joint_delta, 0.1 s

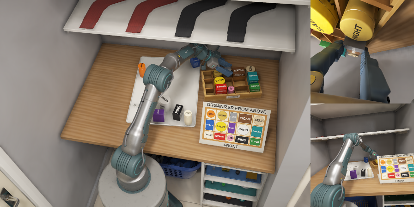R joints 14 44 72 -59 50 93, 740 -341 74, 24 -73 -64, 95 31 0, 47. Torso joints 12. Base. Camera -626 -467 1526, 56 25 -79, 29 -95 -9

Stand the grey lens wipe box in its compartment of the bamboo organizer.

R500501500501500499515 B500500500
